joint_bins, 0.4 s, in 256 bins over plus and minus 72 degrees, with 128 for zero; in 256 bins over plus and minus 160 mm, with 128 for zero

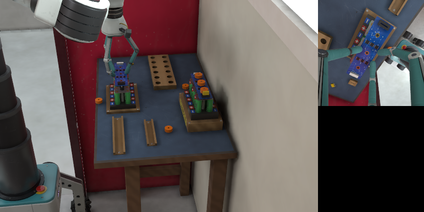R joints 72 33 -98 124 67 -84 -86, 423 -31 112, 0 0 -100, -100 2 0, 35, tips 0 -30 198, 16 14 197, -16 14 197. Torso joints 455. Camera 410 -1320 804, 10 83 -55, 99 -12 -1

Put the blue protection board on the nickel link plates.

127 128 127 127 127 129 127 30 128 128 128 128 128 128 128 128 128 128
